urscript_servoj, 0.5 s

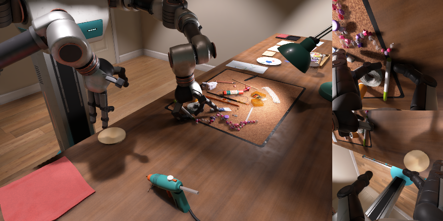R joints 62 46 -54 111 100 -84 143, 551 -158 142, -10 57 -82, 10 -81 -57, 70, tips 0 -45 144, 23 101 131, 0 43 146, -23 101 131. L joints 82 5 -98 47 -101 82 -70, 676 61 3, 9 17 -98, -41 -89 -19, 24, tips 0 22 127, 23 -94 136, 0 -20 131, -23 -94 136. Torso joints 603. Camera 1077 -555 475, -55 65 -52, 77 64 -2
servoj([1.0797, 0.7975, -0.9345, 1.9441, 1.7431, -1.4684, 2.4910]) # right
rq_move(114) # right
set_thumb([0.000, -0.045, 0.144]) # right
set_index([0.023, 0.101, 0.131]) # right
set_middle([0.000, 0.043, 0.146]) # right
set_ring([-0.023, 0.101, 0.131]) # right
servoj([1.4392, 0.0904, -1.7050, 0.8248, -1.7554, 1.4259, -1.2302]) # left
rq_move(207) # left
set_thumb([0.000, 0.022, 0.127]) # left
set_index([0.023, -0.094, 0.136]) # left
set_middle([0.000, -0.020, 0.131]) # left
set_ring([-0.023, -0.094, 0.136]) # left
set_torso([0.603])

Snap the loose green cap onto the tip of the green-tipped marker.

rq_move(113) # right
set_thumb([0.000, -0.046, 0.144]) # right
set_index([0.023, 0.103, 0.128]) # right
set_middle([0.000, 0.042, 0.145]) # right
set_ring([-0.023, 0.103, 0.129]) # right
servoj([1.4472, 0.0916, -1.7040, 0.8330, -1.7529, 1.4342, -1.2260]) # left
rq_move(191) # left
set_thumb([0.000, 0.029, 0.130]) # left
set_index([0.023, -0.102, 0.129]) # left
set_ring([-0.023, -0.102, 0.129]) # left
